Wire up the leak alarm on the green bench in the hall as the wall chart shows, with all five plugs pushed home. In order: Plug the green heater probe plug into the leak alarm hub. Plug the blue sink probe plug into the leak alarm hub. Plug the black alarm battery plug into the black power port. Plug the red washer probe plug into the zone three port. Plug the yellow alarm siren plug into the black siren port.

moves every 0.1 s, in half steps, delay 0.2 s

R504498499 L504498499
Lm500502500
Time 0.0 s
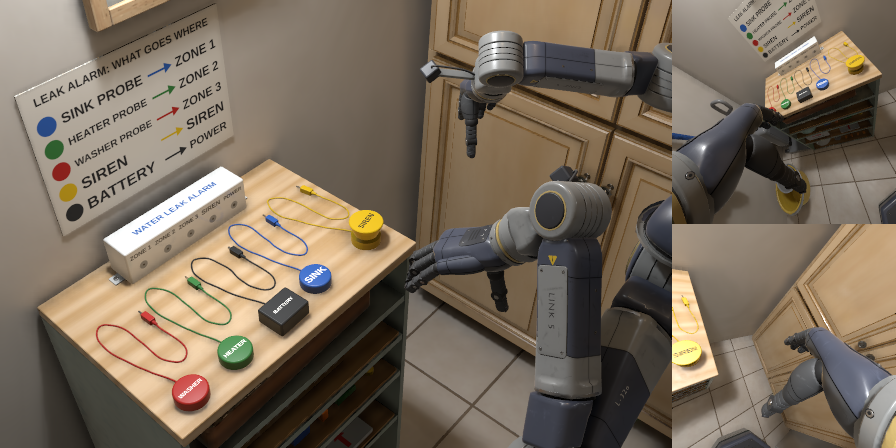C542 R556699535498600498503502600096t515488623i521606624m504606625r487607622l472604602e633663519 L540692433499600504589503454096t515512623i521394624m504394625r487393622l472396602e558695362

Li498500500m500519499r500511501l500502501
Li496500500m500544485r500542494l502524507
Li495500500m502556462r502564467l506554496
Lm502542456r503552448l507562468
Li498500500m502519468r502524454l504539454
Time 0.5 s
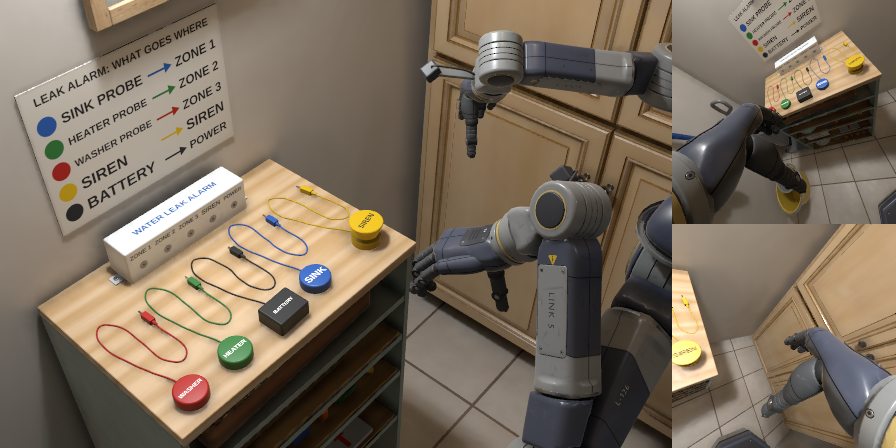C542 R556699535498600498503502600096t515488623i521606624m504606625r487607622l472604602e633663519 L540692433499600504589503454087t515512623i518395624m504426618r487421621l473409608e558695362

Lr501504475l502512462
Lm500502493
Lm500500495r500500498
Rm500498500 Lr500500498l500500498
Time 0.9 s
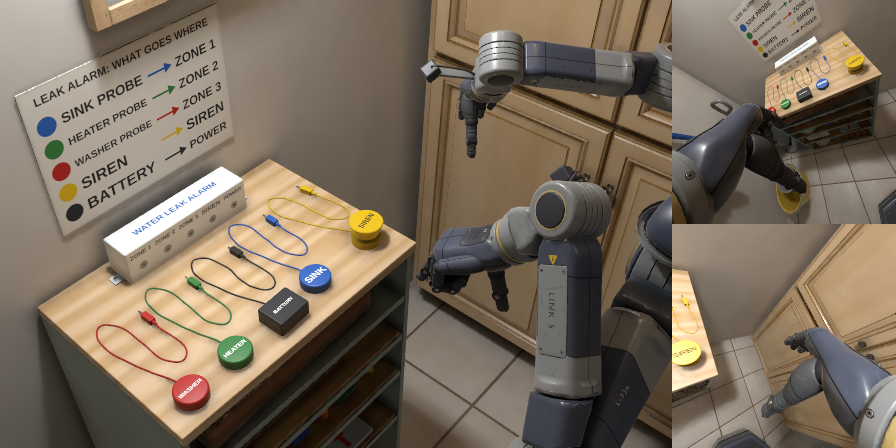C542 R556699535498600498503502600096t515488623i521606624m504606625r487607622l472604602e633663519 L540692433499600504589503454072t515512623i516395624m506456579r490460569l478461563e558695362

Ri498500500m500481499r500489501l500498501
Ri496500500m500456485r500458494l502476507
Ri495500500m502444462r502436467l506446496
Rm502457456r503448447l507438468
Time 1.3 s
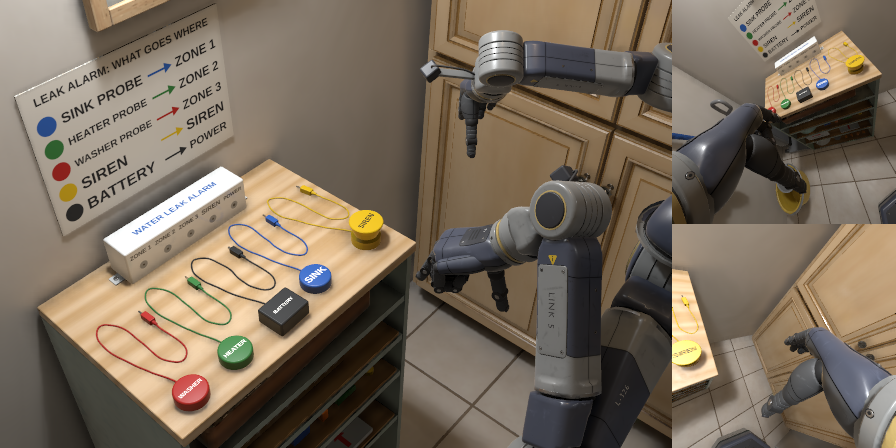C542 R556699535498600498503502600096t515488623i520606624m504595625r487600622l472603603e633663519 L540692433499600504589503454072t515512623i516395624m506456574r490460566l478461560e558695362

Ri498500500m502481468r502475456l504461454
Rl502488462
Rm500499494
Rm500500495r500501495l501500494
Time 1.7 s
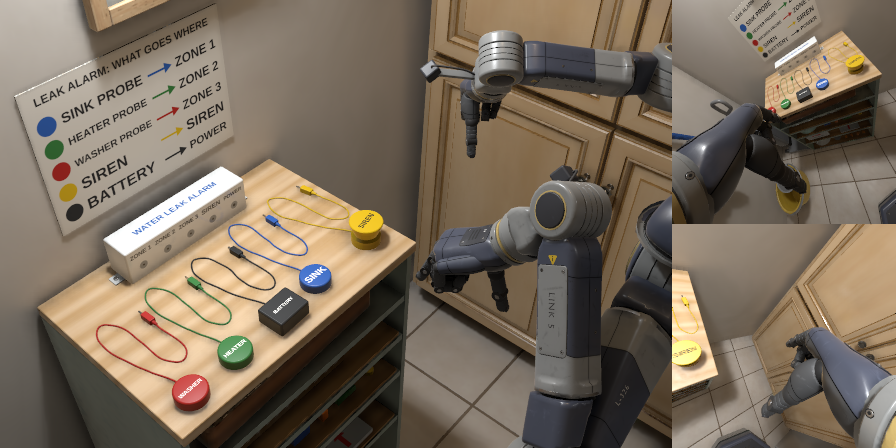C542 R556699535498600498503502600071t515488623i516604624m506544580r490540572l478538570e633663519 L540692433499600504589503454072t515512623i516395624m506456574r490460566l478461560e558695362

R503504498l500500498 L502504499
R503518498e498518497 L502516499e500520500
R503530501e498532497 L504528499e498530501
R503530501e498534497 L504530499e496532501
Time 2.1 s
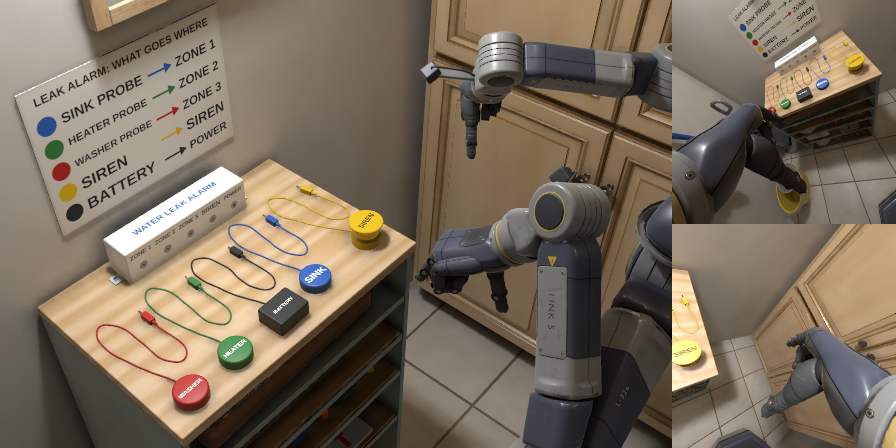C542 R556700535498600498503502600072t515488623i516605624m506544575r490540567l479539560e633664519 L539692433499600504589503454072t515512623i516395624m506456574r490460566l478461560e558695362

R503516501e499520498 L503518501e497520499
R504504499
hold
hold
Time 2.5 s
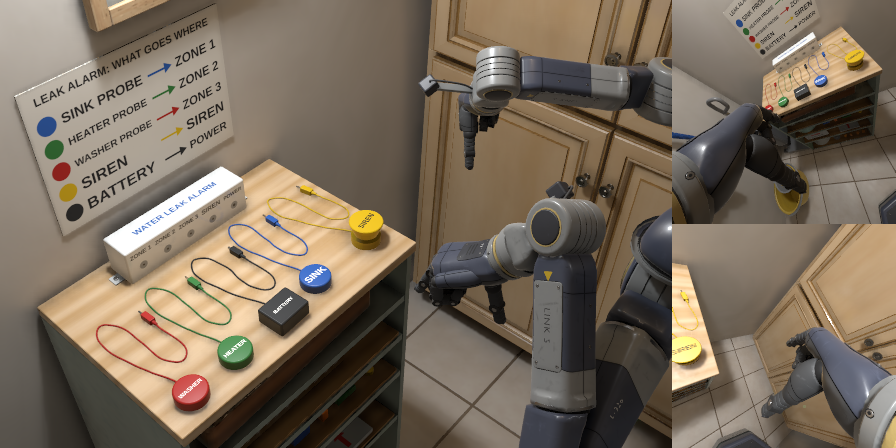C542 R555706535498600498503502600072t515488623i516605624m506544574r490540567l478539560e633670519 L539698433499600504589503454072t515512623i516395624m506456574r490460566l478461560e558701362

L503500498
hold
B502501502
B508505506
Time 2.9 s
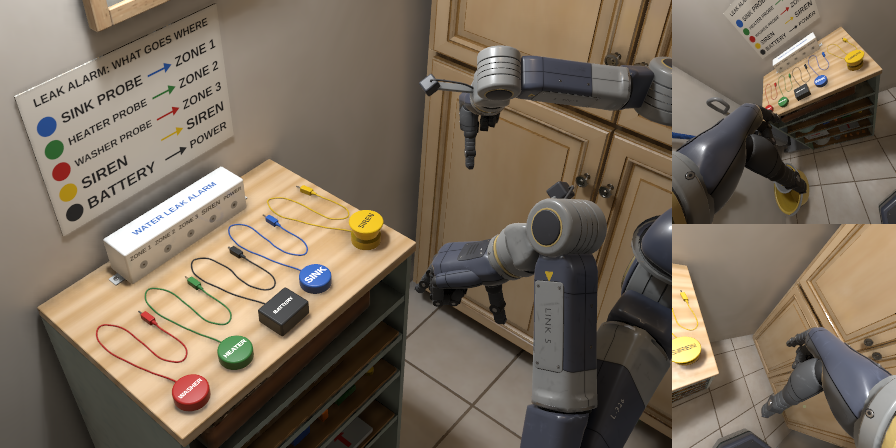C542 R556706535498600498503502600072t515488623i516605624m506544574r490540567l478539560e633670519 L540698433499600504589503454072t515512623i516395624m506456574r490460566l478461560e558701362

B516510513
B524516519
B532521526
B539526531
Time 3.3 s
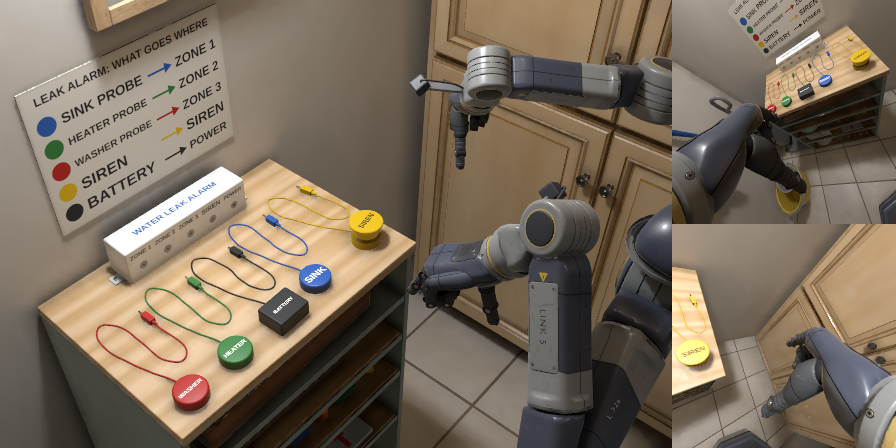C542 R549705534498600498500502600072t515488623i516605624m506544574r490540567l478539560e627670520 L536697431498600504590503456072t515512623i516395624m506456574r490460566l478461560e556701362

B545530536
B549533540
B552535543
B554537544
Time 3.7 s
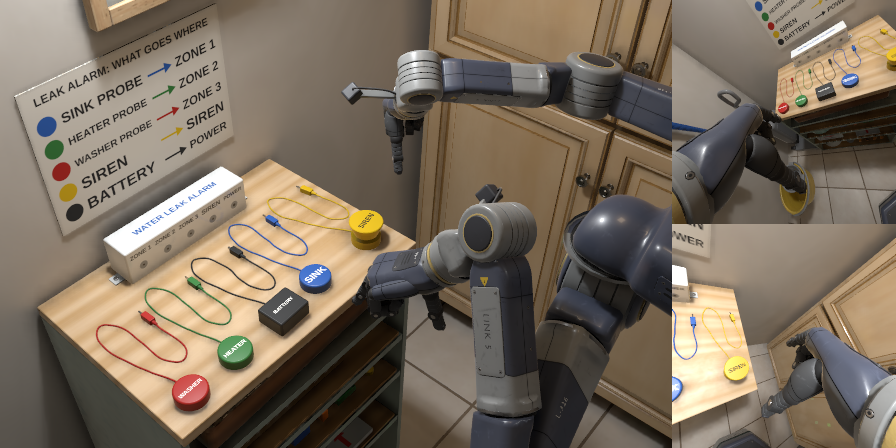C542 R518706532498600498491502600072t515488623i516605624m506544574r490540567l478539560e601670525 L515698428498600504594503465072t515512623i516395624m506456574r490460566l478461560e544701361

B555538545
R503498498 B555538545
B553536544
B550534541
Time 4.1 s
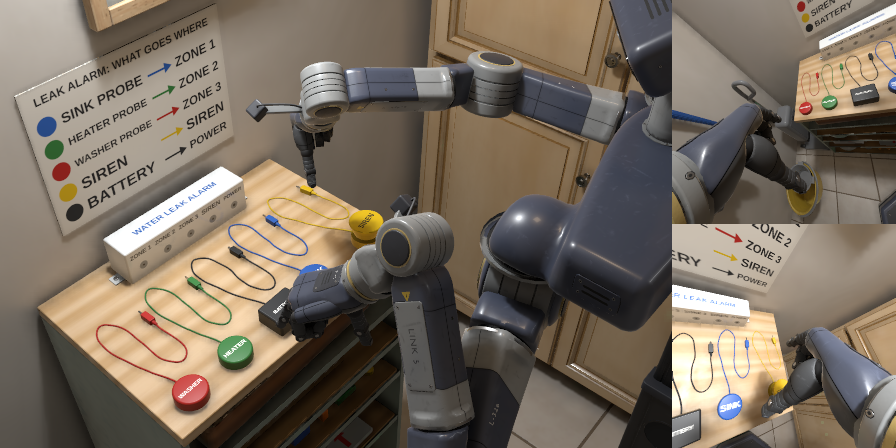C542 R478706522499600497477502597072t515488623i516605624m506544574r490540567l478539560e562670527 L489698419498600503598503478072t515512623i516395624m506456574r490460566l478461560e528701356

B546531537
B541527533
B534522528
B527518522
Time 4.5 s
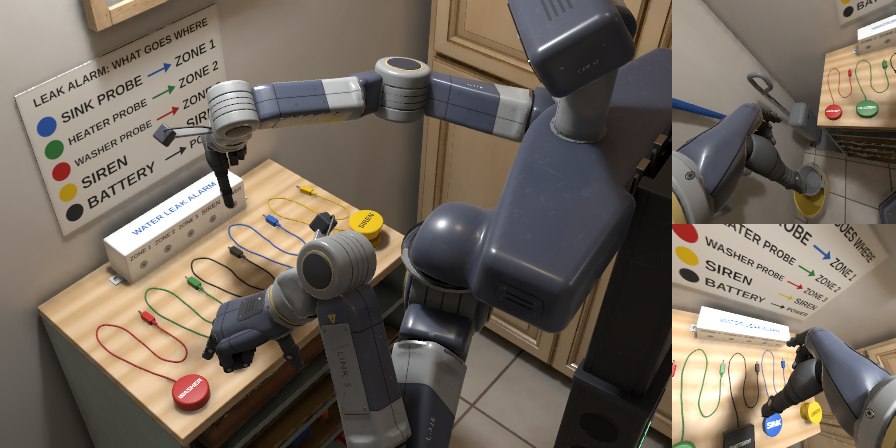C542 R444706509499600497465502594072t515488623i516605624m506544574r490540567l478539560e525670524 L467698408498600503599503490072t515512623i516395624m506456574r490460566l478461560e513701350

B519513516
B511507509
hold
hold
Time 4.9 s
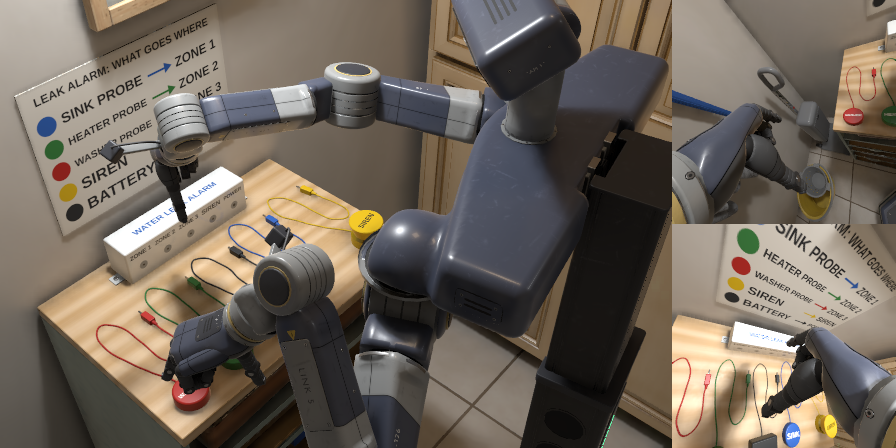C542 R427706501500600497460502592072t515488623i516605624m506544574r490540567l478539560e505670521 L457698402498600503600502496072t515512623i516395624m506456574r490460566l478461560e505701346

hold
hold
hold
hold
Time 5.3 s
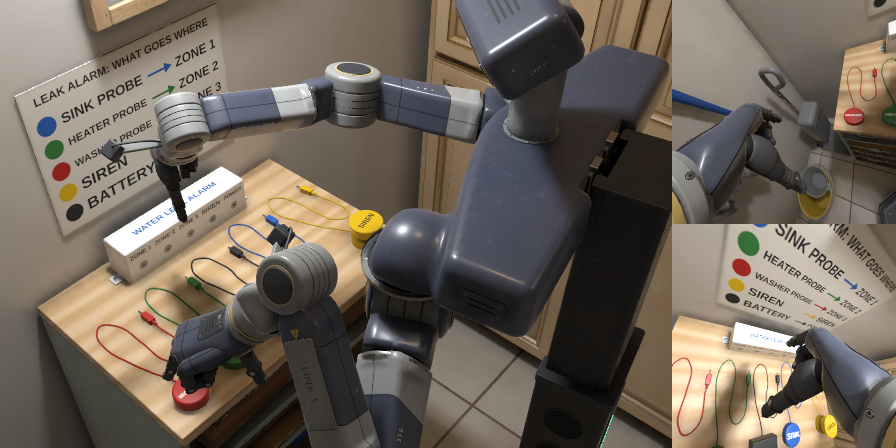C542 R428705501499600497460502592072t515488623i516605624m506544574r490540567l478539560e504670520 L458698402497600503600503496072t515512623i516395624m506456574r490460566l478461560e505701346

hold
hold
hold
hold
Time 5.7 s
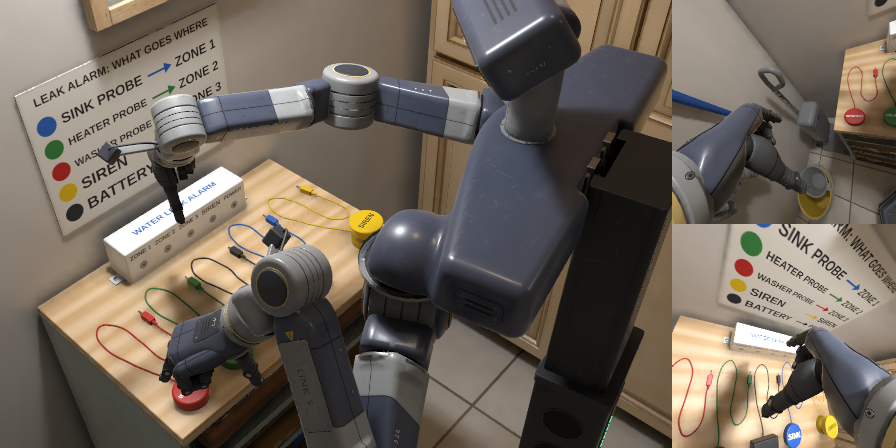C542 R427706501499600497460502591072t515488623i516605624m506544574r490540567l478539560e504670520 L457698402498600503600503496072t515512623i516395624m506456574r490460566l478461560e504701346

R519500516501504504500t500506502i499494502 L502522503t500494502i499506502
R537500535500508510500t500512501i499489501e515502560 L498548508t500488501i499511501
R557500558499512516500i500488501e534492595 L497568527i500512501
R572500572498516518500t500511500i500489500e548472605 L494580548t500489500i500511500
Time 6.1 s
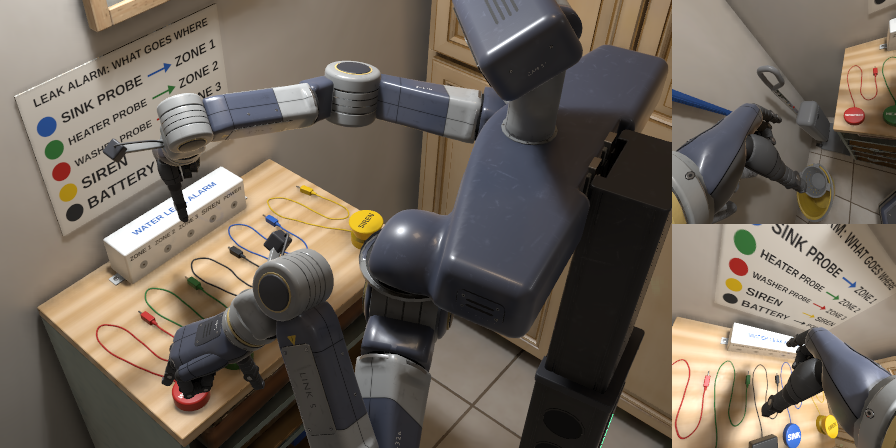C542 R429706503497600498462501592068t515490624i515603625m506544574r490540567l478539560e504670522 L457702402498600503600503496068t515510624i515397625m506456574r490460566l478461560e505703347

R579504579498518518500t500511500i500489500e558468601 L491578567t500490500i500511500
R578504577498518518500t500513500i500488500e569462593 L486570578t500487500i500512500
R577504576498518518500t500512500i500488500e577454583 L482560586t500488500i500512500
R577504576498520518500t500511500i500488500 L479552590501498502500t500489500i500512500
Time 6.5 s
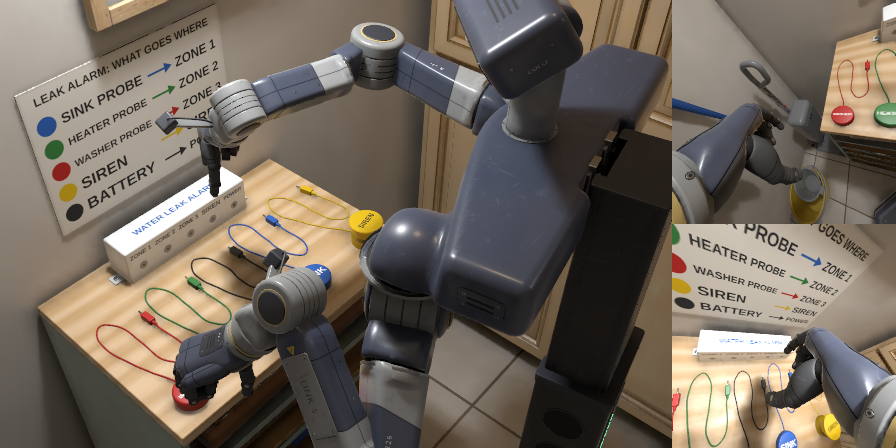C542 R444706519482598498473497596044t515505625i515587626m506544574r490540567l478539560e514666545 L455718413498600503600502496045t515495625i515413626m506456574r490460566l478461560e507716353

R577502576499520520500t500510500i500488500 L481542591508494504500t500490500i500512500
R578504577499518520500t500509500i500489500 L483538592516490506500t500491500i500511500
R578504577500518517500t500509500i500494500 L484532589523486508500t500491500i500506500
R578504575500518517500t500501499i500496499r500500499 L484528586528482509500t500499499i500504499
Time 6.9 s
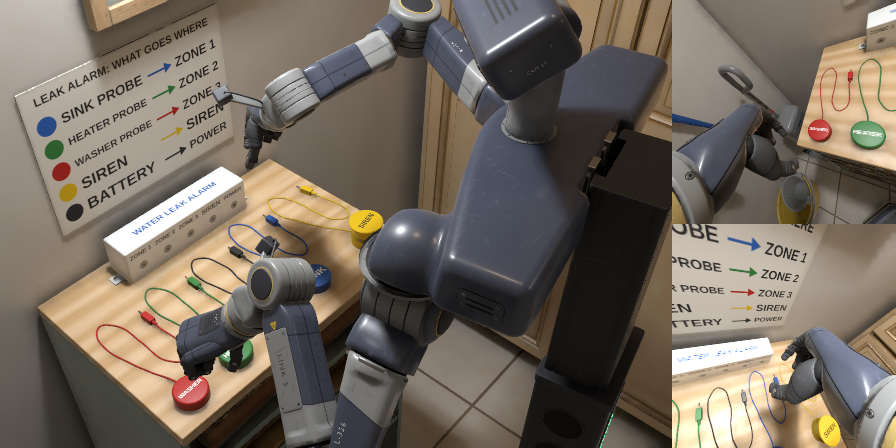C542 R459707535467594501487495599023t515519625i515572626m506543574r490540567l478539560e531660562 L449729433496600507600504499024t515481625i515428626m506456574r490460566l478461560e492720362

R577504576499518520500t501515496i502483495m500500498r500500497l501500498e596518543 L485528583531482510500t501486496i502517495m500500498r500499498l501500498
R576504574499518520500t500501499i500497499m501500500r500500499l501500500 L483528585531482510500t500499500i500501500m501500500r500499500l501500500
R576504574499518520500t501513497i502489497m500500499r500500499l500500499 L482526586531480510500t501488498i502510498m500500499r500500499l500500499
R576504574499518520500t499496502i498508503m500500501r500500501l500500501 L483526585531480510500t500504502i499492502m500500501r500500501l500500501
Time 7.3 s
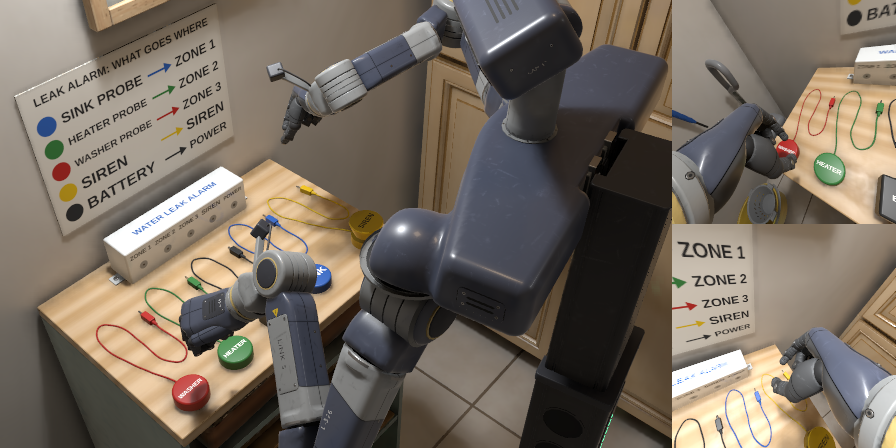C542 R475708552454589506502495600007t516529623i516560623m506543573r490540565l479539559e552662573 L445736453488596527599509514008t516471623i516440623m506456573r490460565l479461559e489729374

R576504574501518519500t500503500i500498500l500500499 L483526585531480513500t500495499i500504499l500500499e509530555
R576504574501518519500t499494502i498508502m500500501l500500501e616526500 L483526585531480513500t499505502i498493502m500500501l500500501e507526556
R574504572499518520500e620532490 L482530583531480510500t499503501e511526558
R573504571499518520500 L481534581531482510500e512524555
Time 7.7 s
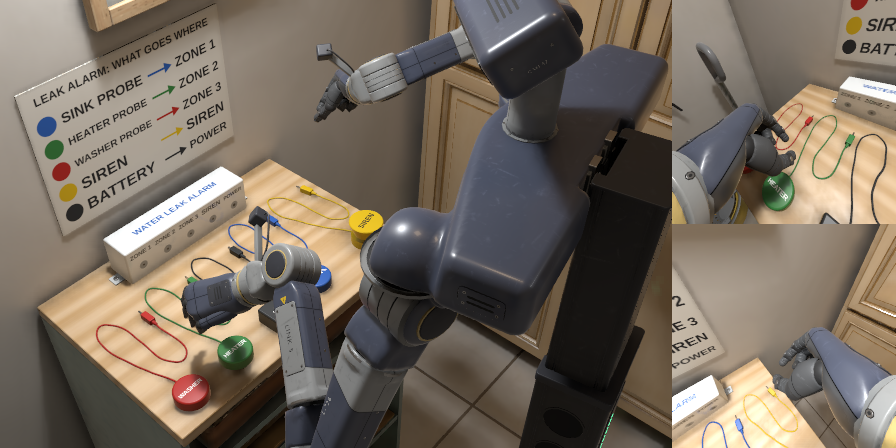C542 R491709569442581512516496599006t515531623i516561624m506543574r490540566l479539559e577666578 L441742473475586545595511530006t516469623i516439624m506456574r490460566l479461559e490737387

R562504562500514514500 L483534567528484509500e511516544
R551502550500510510500 L488534550523486508500
R537500535 L491530528516488506500
R525500522 L494526512512492504500
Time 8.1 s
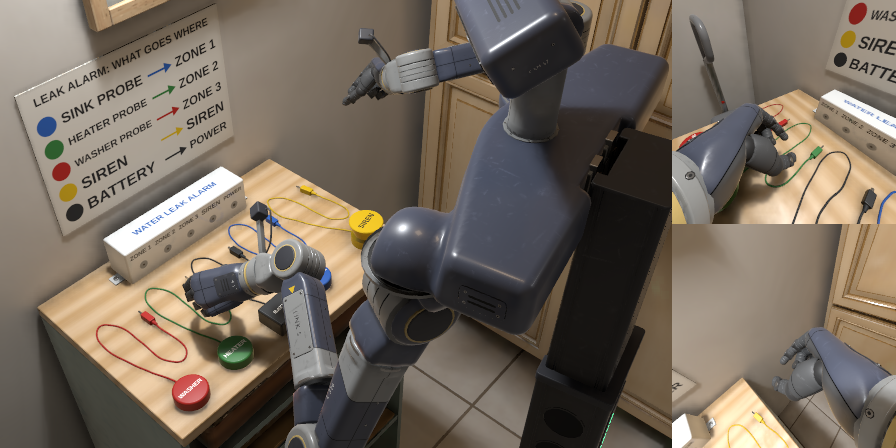C542 R505710585434573519527500596012t515527624i515565625m506544574r490540566l478539560e602672574 L437749490463573558589510544012t515473625i515435626m506456574r490460566l478461560e492742399

R512498511 L498514501
L501504497
R501498497
hold
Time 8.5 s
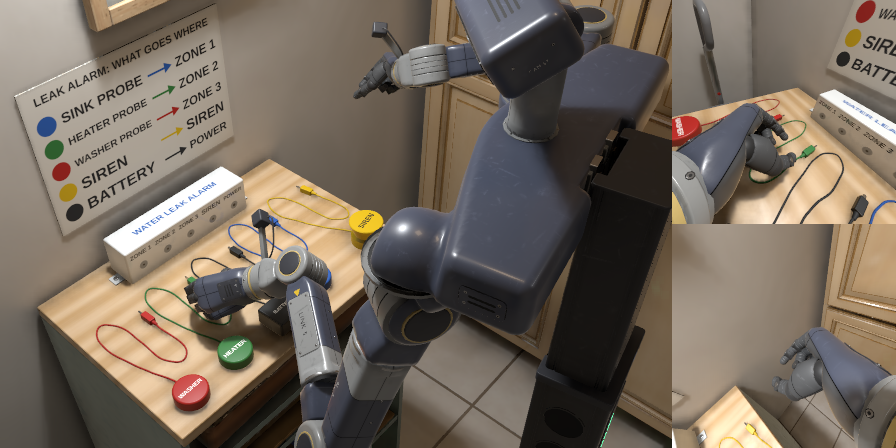C542 R509710590433572520529501596012t515527624i515566625m506544574r490540566l478539560e611673570 L436753493459568561587508549012t515473625i515435626m506456574r490460566l478461560e495744402

hold
hold
R502496496
R501496494 L501498494
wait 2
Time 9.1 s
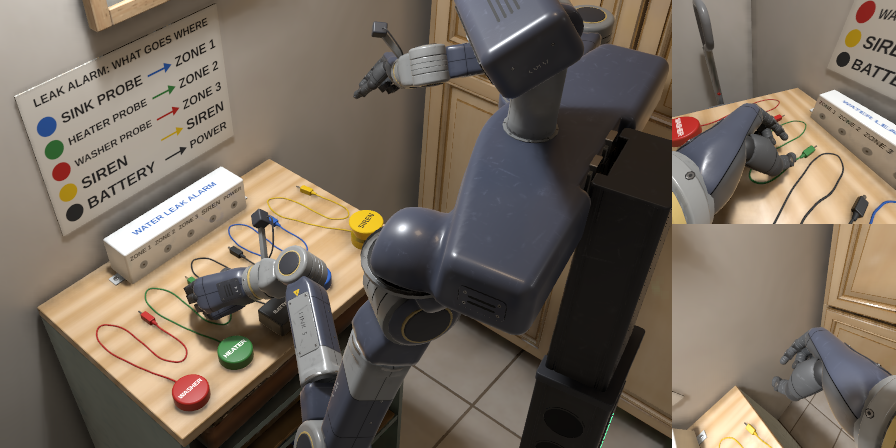C542 R509710589434572520529500596012t515527624i515566625m506544574r490540566l478539560e611673570 L435753493459568561587508549012t515473625i515435626m506456574r490460566l478461560e495744402

hold
L498502504500492500500
L495504513500484500500
L494508523502474499500
L492510530502468499500
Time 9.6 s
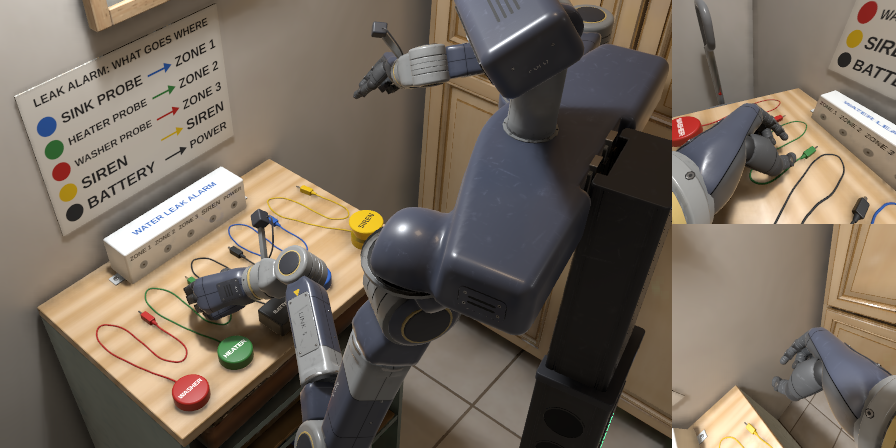C542 R509710589434572520529500596012t515527624i515566625m506544574r490540566l478539560e611673571 L435753493458568560586508551012t515473625i515435626m506456574r490460566l478461560e495744403

L489514534500466500500
L490516531500468500500
R502498496 L492522527500480500500
L494526519
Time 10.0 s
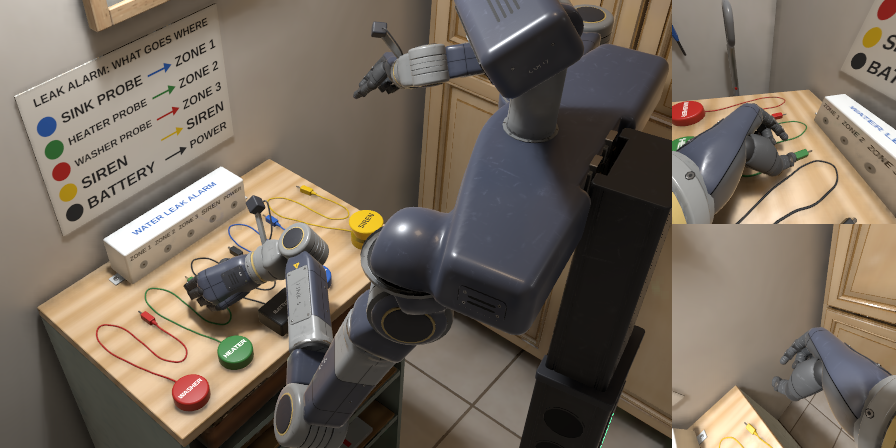C542 R509710589434572520529500596012t515527624i515566625m506544574r490540566l478539560e611673571 L432756499446568549572508569012t515473625i515435626m506456574r490460566l478461560e486741417

L496524508
L498516501
L500508500
L502502499
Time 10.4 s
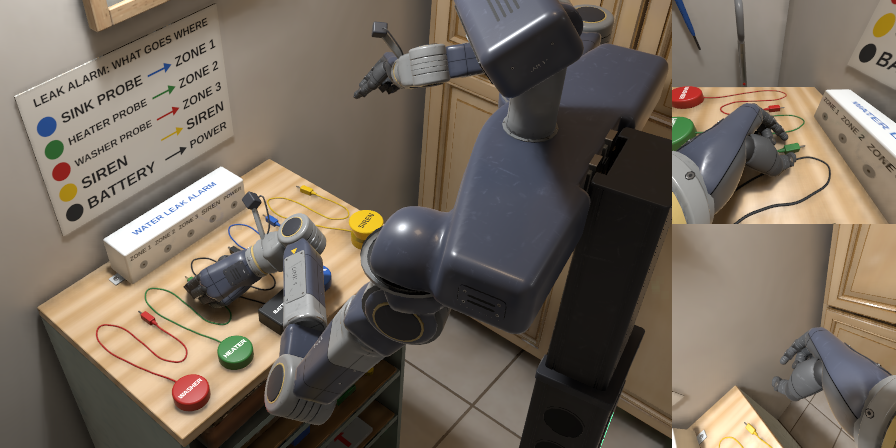C542 R509710589434572520529500596012t515527624i515566625m506544574r490540566l478539560e611673570 L431761504441568544566508575012t515473625i515435626m506456574r490460566l478461560e484739425

hold
Lt500495500i501505500
Lt500494500i501506500
Li501506500
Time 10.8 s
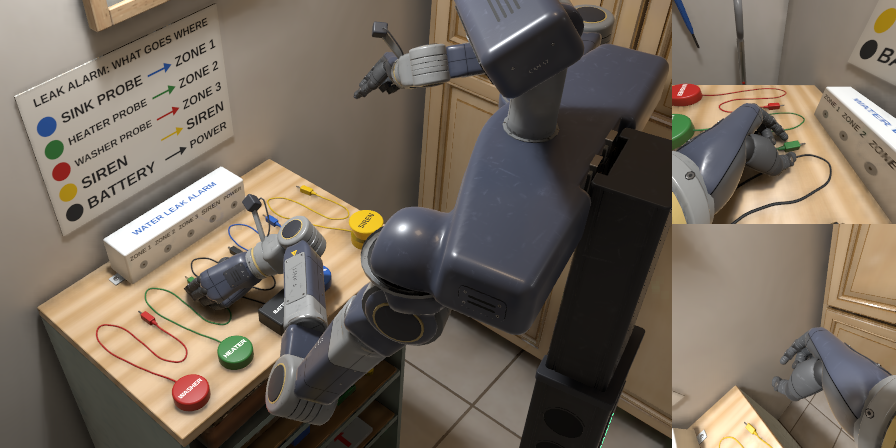C542 R509710589434572520529500596012t515527624i515566625m506544574r490540566l478539560e611673570 L431762504442568544566508575011t515472624i515435626m506456574r490460566l478461560e484739425

Lt499495500i500506500
Lt499495500i500506500
Lt500497500i500502500
Lt501489497i502511496m500500499r500500499l501500499
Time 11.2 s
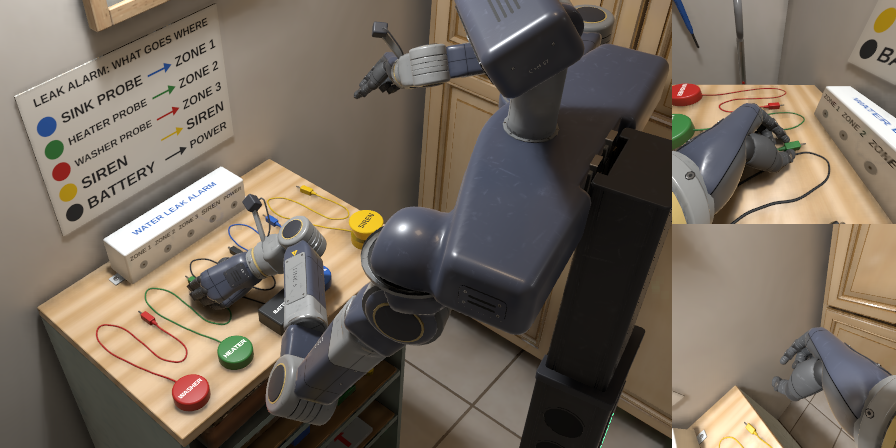C542 R510710589434572520529500596012t515527624i515566625m506544574r490540566l478539560e611673570 L431762504442568545566508575003t515467625i516441626m506456574r490460566l478461560e484739425

Lt502480493i504520492m500500497r500500497l501500497
Lt503474490i505526489
Lt502474490m500500497r500500497
Lm500500497r500500497l501500497
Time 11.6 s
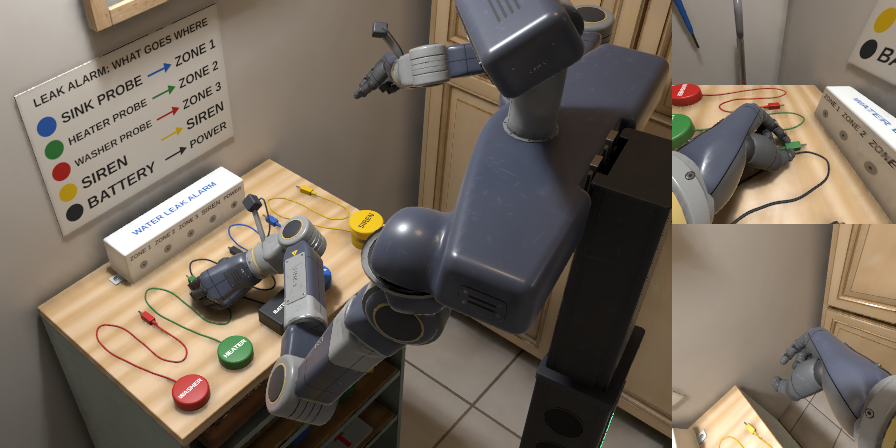C542 R509710589434572520529500596012t515527624i515566625m506544574r490540566l478539560e611673571 L431762504442568545566508575001t515465625i518443626m506456572r490460564l479461558e484739425

Lm500500497
Lm500500497r500500497
Lm500500497r500500497l500500498
L499492498
L499484498502500499500m500500497r500499497l500500498
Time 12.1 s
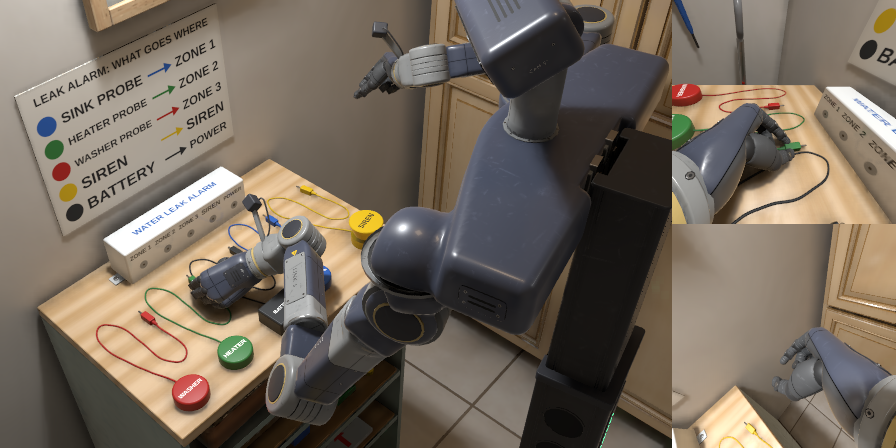C542 R509710589434572520529500596012t515527624i515566625m506544574r490540566l478539560e611673571 L431762504442568545566508575001t515466625i516444626m506456568r490460561l479461555e484739425

L498474501507498495500t503478492i504522491m500500497l500499498e488492504
L497468502510496490500t503485495i503515494
L492464510515496487500t502487496i502513496m500499498r499499499
L488466521517496483500m500499498l500499499
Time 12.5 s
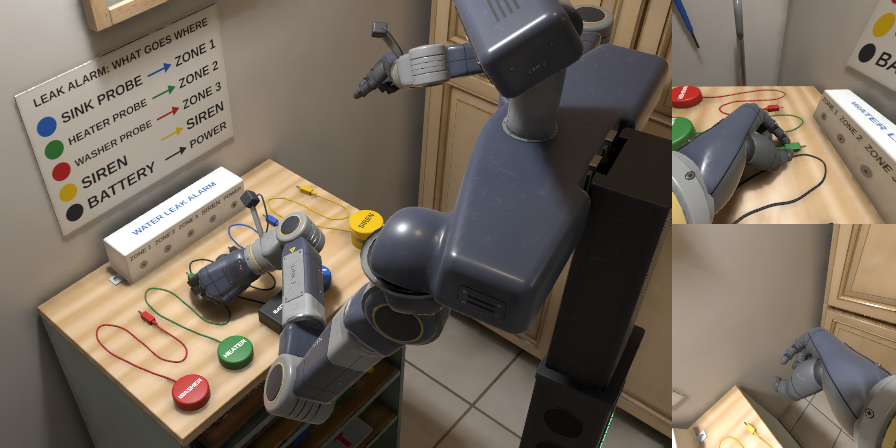C542 R509710589434572520529500596012t515527624i515566625m506544574r490540566l478539560e611673571 L430759504443568545566505575001t514465625i516444626m506456565r490459557l479460552e483738425

L479478529519496482500r499499499
L477496533519496482500r500498499l500499499
L478508525517498486500t503484495i503516494
L486510515512498489500t503482494i503518493
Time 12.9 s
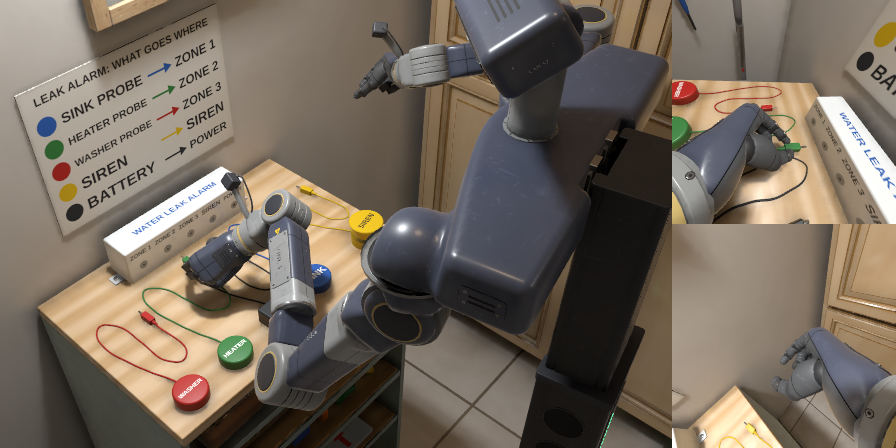C542 R509710589434572520529500596012t515527624i515566625m506544574r490540566l478539560e611673570 L428753509449568552563488577002t513466625i516443627m507455563r490458556l478459551e480735430

L492510506507498493500t503484495i503516494
L495508503505500497500t502486496i502513495
L497504499503500498500
hold
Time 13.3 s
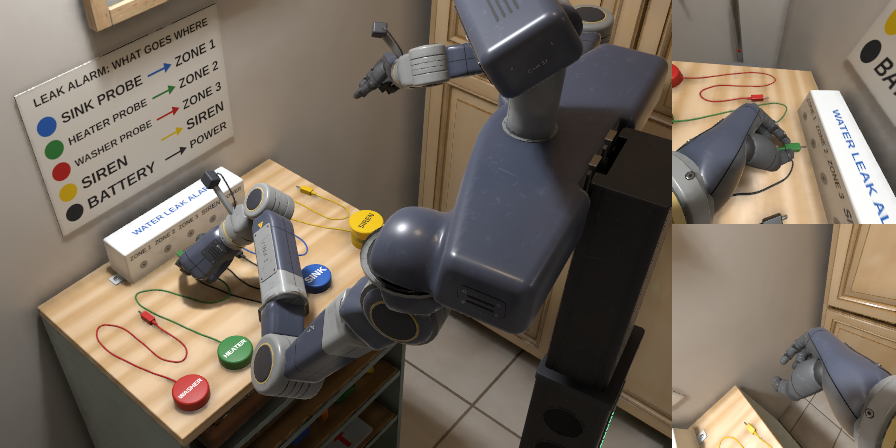C542 R509710589434572520529500596012t515527624i515566625m506544574r490540566l478539560e611673570 L424755514454568557559475577001t513466625i516444626m507455562r490457556l478458551e479734432

hold
hold
L494498502498494501500
L488498504497488499500
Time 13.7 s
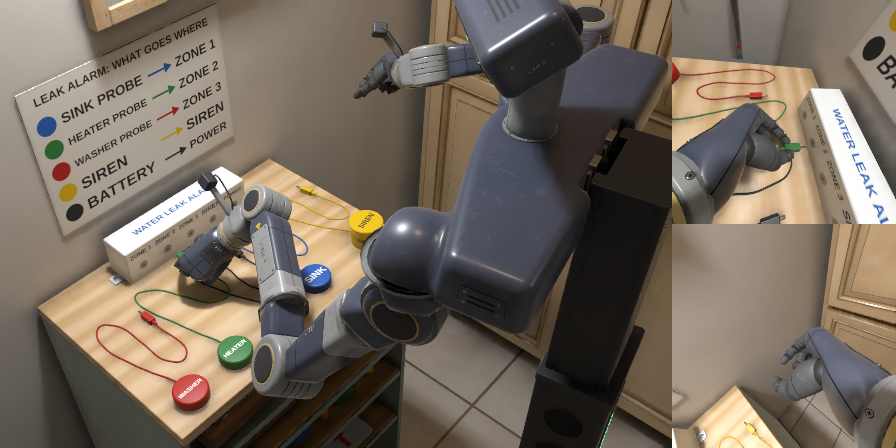C542 R509710589434572520529500596012t515527624i515566625m506544574r490540566l478539560e611673570 L424756514455567558559474576002t513466625i516444626m507455562r490457556l478458551e479734432

L489496505
L492498506
L493498505
L495500503500502500500
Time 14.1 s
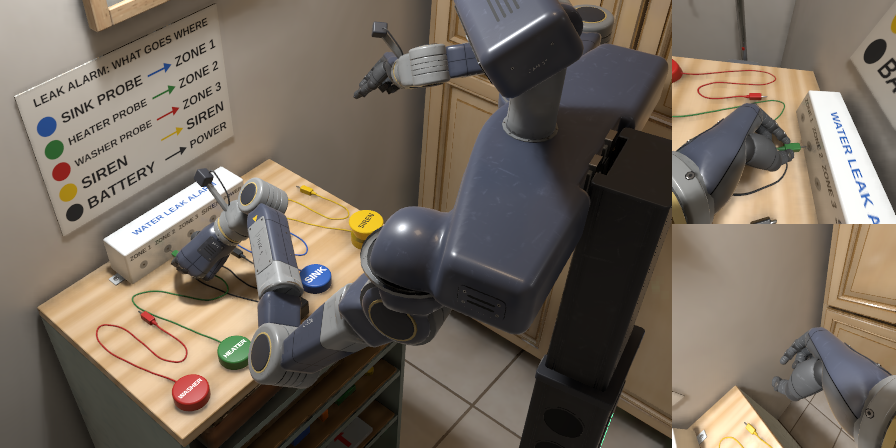C542 R509710589434572520529500596012t515527624i515566625m506544574r490540566l478539560e611673570 L421756516452568555555475580002t513466625i516444626m507455562r490457556l478458551e478732436

L495500503500504500500
L495498506501506502500
L495498506503506501500
L495500506503506501500t503484495i503516494e492494498
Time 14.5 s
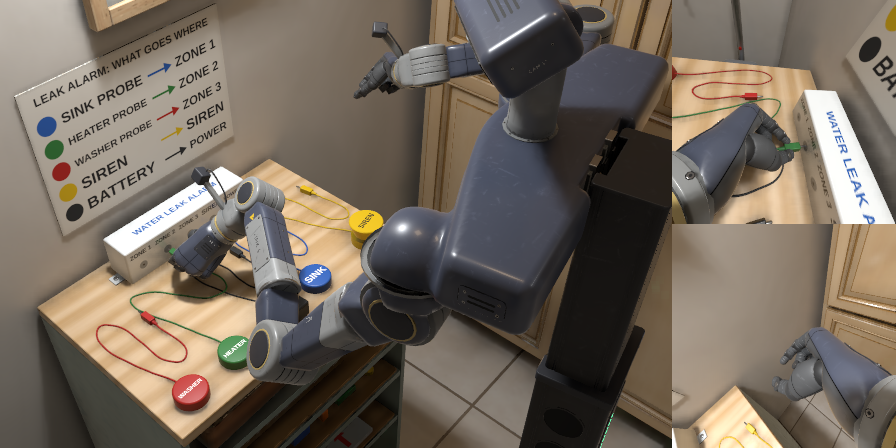C542 R509710589434572520529500596012t515527624i515566625m506544574r490540566l478539560e611673570 L420756517453568556556475579002t513466625i516443626m507455562r490457556l478458551e477731437

L495500506t503482494i503518493
Lt504480493i504520492
Lt504477492i504522491
Lt504476491i503524489
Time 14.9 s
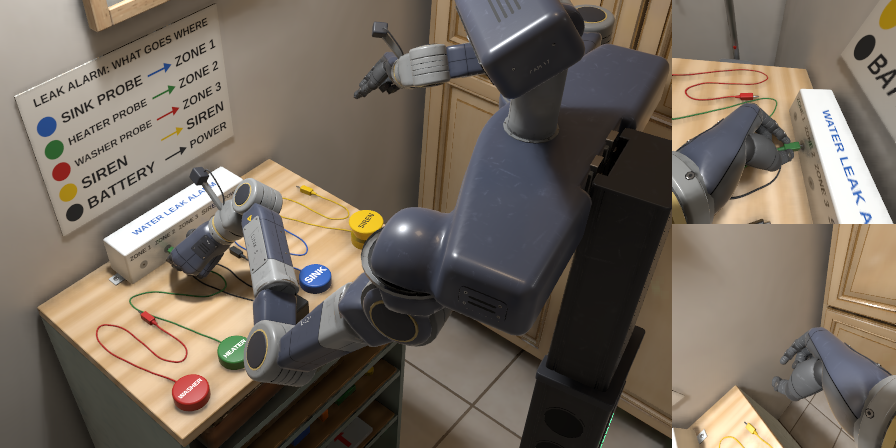C542 R509710589434572520529500596012t515527624i515566625m506544574r490540566l478539560e611673570 L419756518454568558559474577001t513466625i516443626m507455562r490457556l478458551e476730436

Lt505476491i498525488
hold
Lt508476491
Lt509471488i506529486
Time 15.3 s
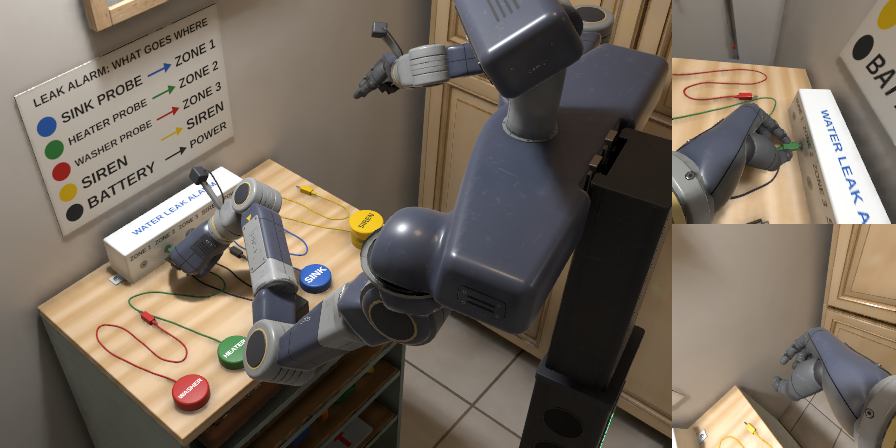C542 R509710589434572520529500596012t515527624i515566625m506544574r490540566l478539560e611673570 L419756518454567558559474577000t511465625i516443626m507455562r490457556l478458551e476730436

L499498503t510460479i508539476m500500501
L499498506t510459477i509540474
L497498509i509541474
L496498512
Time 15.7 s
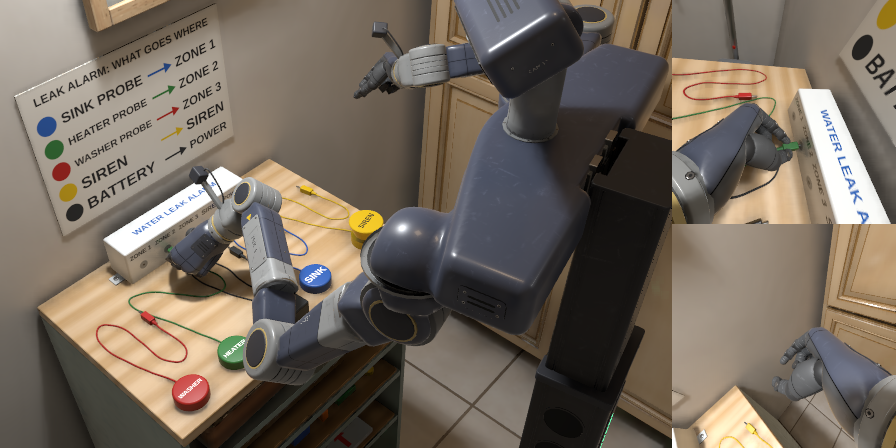C542 R509710589434572520529500596012t515527624i515566625m506544574r490540566l478539560e611673570 L419755518454568558559474577000t511464624i516444626m507455563r490457556l478458551e476730436

L496500512
L496504512t511463480m500500499
L495498513
L495492513
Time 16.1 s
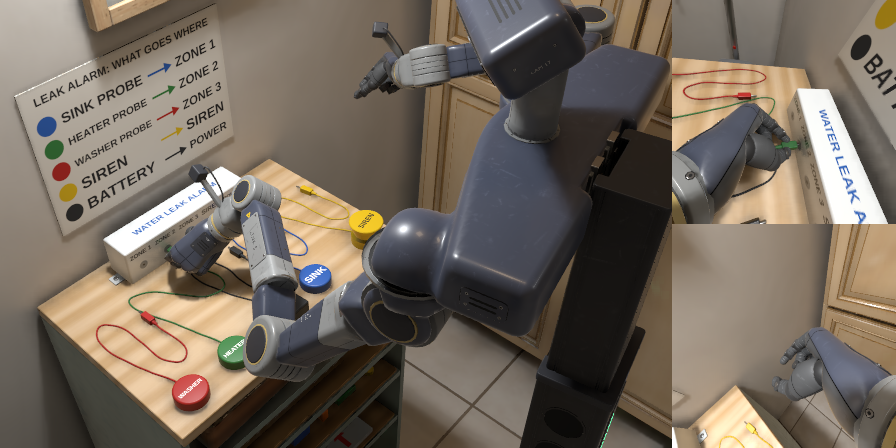C542 R510709589433572520529500596012t515527624i515566625m506544574r490540566l478539560e611673570 L419755519454568557558474577000t511461623i516441627m507455563r490457556l478458551e475729437

L493498515
L494504516
L496502515t512465481i510544473
L496496512t509463479
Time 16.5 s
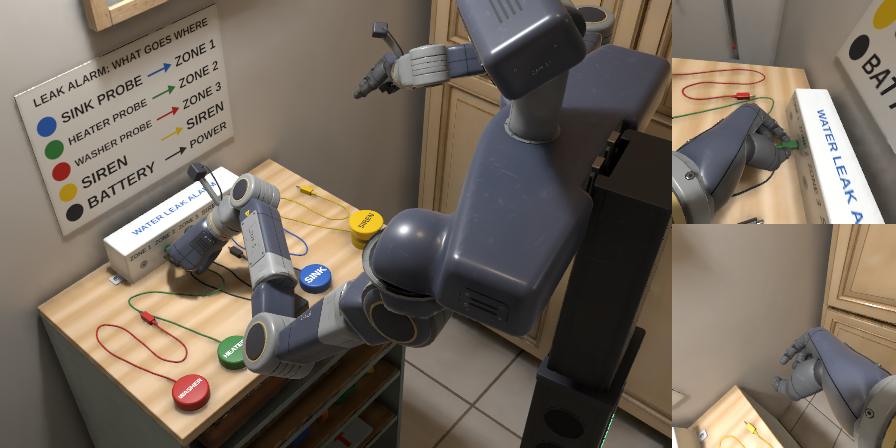C542 R509709589434572520529500596012t515527624i515566625m506544574r490540566l478539560e611673571 L418755520454568557558474577000t511461623i516440627m507455562r490457556l478458551e475728438

hold
hold
hold
L498500501
L500502493t508472487i507536483
